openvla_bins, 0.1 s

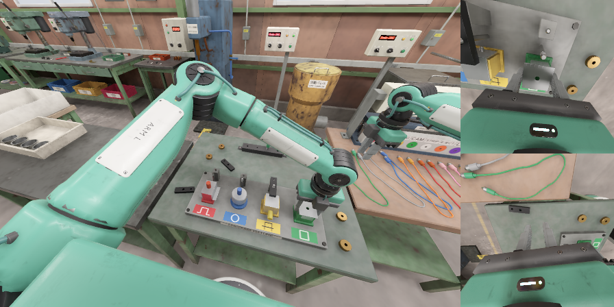R 491 -2 561, -1 73 69, -10 68 -72, 25. L 256 185 512, 0 73 68, 97 17 -18, 56. Base. Camera 558, 0 -73 -69

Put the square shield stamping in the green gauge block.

128 128 128 128 128 128 58 128 128 128 128 128 128 153 128 128 128
